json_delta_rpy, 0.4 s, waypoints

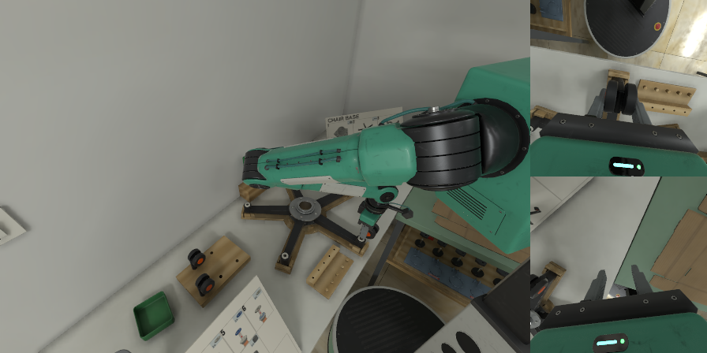R 452 -208 167, 0 0 -100, -45 -89 0, 47. L 252 141 120, 0 1 -100, -51 86 1, 42. Base. Camera -168 610 852, 74 -19 -65, -30 -95 -5

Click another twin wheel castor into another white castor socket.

{"right": {"position": {"x": -0.1, "y": 0.0, "z": 0.1}, "rotation": {"roll": -0.1, "pitch": 0.0, "yaw": 0.0}}, "left": {"position": {"x": -0.7, "y": -0.6, "z": -7.6}, "grip": 0.30}}
